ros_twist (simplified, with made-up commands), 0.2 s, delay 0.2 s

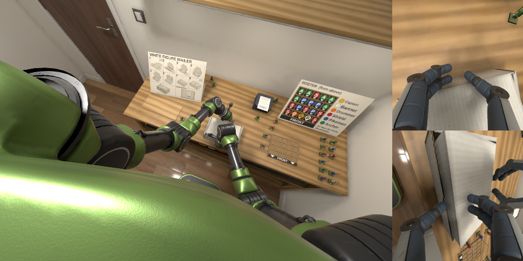R 460 -9 95, 52 1 -86, 86 1 52, 38, tips 0 -29 145, 12 26 147, -12 26 146. L 614 2 78, 34 -16 -93, -27 -96 7, 22, tips 0 21 146, 12 -19 147, -12 -17 146. Base. Head 22 67. Camera 88 22 999, 36 15 -92, 37 -93 0

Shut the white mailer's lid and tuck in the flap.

right_twist: {linear: {x: -0.007, y: 0.002, z: -0.040}, angular: {x: 0.00, y: 0.05, z: 0.00}}
right_gripper: {position: 0.047}
right_thumb: {thumb_x: 0.000, thumb_y: 0.000, thumb_z: 0.000}
right_index: {index_x: 0.000, index_y: 0.005, index_z: 0.000}
right_middle: {middle_x: 0.000, middle_y: 0.007, middle_z: 0.001}
left_twist: {linear: {x: 0.000, y: 0.000, z: 0.000}, angular: {x: 0.00, y: 0.00, z: 0.00}}
left_gripper: {position: 0.022}
left_thumb: {thumb_x: 0.000, thumb_y: 0.000, thumb_z: 0.000}
left_index: {index_x: 0.000, index_y: 0.000, index_z: 0.000}
left_middle: {middle_x: 0.000, middle_y: -0.005, middle_z: 0.002}
cmd_vel: {linear: {x: 0.000, y: 0.000}, angular: {z: 0.00}}
head: {pan: 0.00, tilt: 0.00}
